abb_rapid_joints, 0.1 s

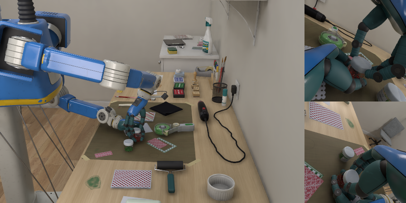R joints 76 25 -89 77 99 -103 -154, 472 -67 59, -1 0 -100, -75 -66 0, 33, tips 15 22 124, 22 70 125, 4 71 125. L joints -6 6 -34 96 15 -13 65, 481 -79 12, 26 -91 -33, -96 -28 0, 9, tips 18 -28 124, 16 -58 124, 7 -46 61. Torso joints 596. Base. Camera 489 -1284 693, 4 92 -38, 100 -4 0
T_ROB_R: MoveAbsJ [75.5,24.6,-88.7,76.7,99.1,-103.4,-153.8], vmax, fine, tool0;
T_ROB_R: g_MoveTo 33.0;
T_ROB_R: Set_thumb [15.0,22.0,124.1];
T_ROB_R: Set_index [22.4,69.5,125.2];
T_ROB_R: Set_middle [4.4,70.5,125.4];
T_ROB_L: MoveAbsJ [-6.4,6.2,-33.9,96.5,14.9,-13.3,64.8], vmax, fine, tool0;
T_ROB_L: g_MoveTo 9.4;
T_ROB_L: Set_thumb [18.0,-27.6,124.1];
T_ROB_L: Set_index [16.4,-58.1,124.3];
T_ROB_L: Set_middle [6.5,-46.0,60.5];
Set_torso [595.7];
Set_base [0.0,0.0,0.0];

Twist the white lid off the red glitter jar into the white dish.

T_ROB_R: MoveAbsJ [75.5,24.7,-88.7,76.7,99.1,-103.3,-153.7], vmax, fine, tool0;
T_ROB_R: g_MoveTo 18.4;
T_ROB_R: Set_thumb [18.7,58.2,110.7];
T_ROB_R: Set_index [20.0,45.7,116.1];
T_ROB_R: Set_middle [4.7,56.9,120.4];
T_ROB_L: g_MoveTo 0.0;
T_ROB_L: Set_thumb [19.8,-67.4,107.0];
T_ROB_L: Set_index [22.5,-26.0,107.2];
T_ROB_L: Set_middle [6.5,-44.7,62.9];
